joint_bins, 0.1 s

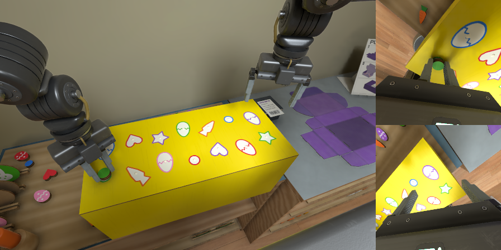R joints 141 48 -129 119 -76 28 2, 439 -366 349, 0 0 -100, -49 -87 0, 110. L joints 116 19 -108 121 -63 25 41, 403 102 270, -16 -8 -98, 47 -88 0, 27. Torso joints 758. Base. Head -18 47. Camera 127 -25 673, 65 -21 -73, -31 -95 0

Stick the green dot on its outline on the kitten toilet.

128 128 128 128 128 128 128 255 128 128 128 127 128 128 128 54 128 128 128 128 128 128
